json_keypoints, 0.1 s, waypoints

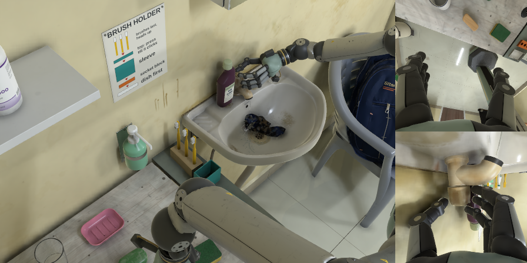R 726 -376 178, 63 72 -31, -75 66 0, 47, tips 0 -35 145, 23 28 147, 0 30 147, -23 12 145. L 460 445 339, 0 0 -100, 0 -100 0, 126, tips 0 76 145, 23 -74 147, 0 -74 147, -23 -74 147. Base. Camera 233 755 1259, 34 -57 -75, -85 -53 1
{"right": {"points": [650.6, -461.6, 214.7, 751.0, -397.7, 177.7, 700.4, -353.5, 177.7], "thumb": [0.0, -34.9, 145.1], "index": [23.0, 28.3, 146.7], "middle": [0.0, 30.0, 146.8], "ring": [-23.0, 12.3, 145.4]}, "left": {"points": [460.3, 445.6, 458.7, 460.1, 372.4, 338.7, 460.1, 518.5, 338.6], "thumb": [0.0, 75.7, 144.9], "index": [23.0, -74.1, 146.5], "middle": [0.0, -74.1, 146.5], "ring": [-23.0, -74.1, 146.5]}, "base": [0.0, 0.0, 0.000]}

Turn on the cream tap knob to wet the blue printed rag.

{"right": {"points": [648.4, -459.6, 214.5, 751.5, -399.8, 177.4, 701.0, -352.6, 177.4], "thumb": [0.0, -35.4, 145.1], "index": [23.0, 29.8, 146.6], "middle": [0.0, 29.9, 146.5], "ring": [-23.0, 23.7, 146.6]}, "left": {"points": [460.7, 445.0, 458.5, 460.6, 371.9, 338.6, 460.6, 518.0, 338.5]}, "base": [0.0, -0.1, 0.000]}
